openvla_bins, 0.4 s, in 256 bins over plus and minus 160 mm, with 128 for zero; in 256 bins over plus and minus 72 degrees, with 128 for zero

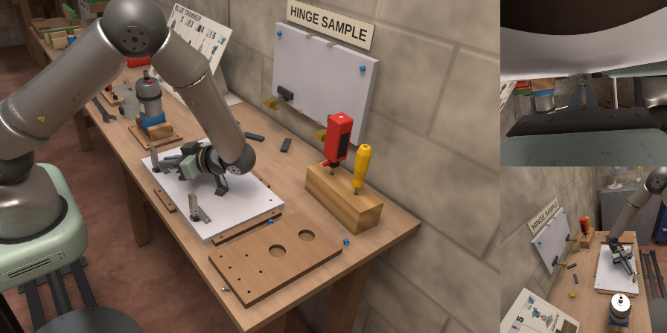R -214 -11 988, -85 4 53, -44 51 -74, 8. Camera 624, 1 -81 -58

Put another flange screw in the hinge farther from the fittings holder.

128 127 129 120 127 130 0
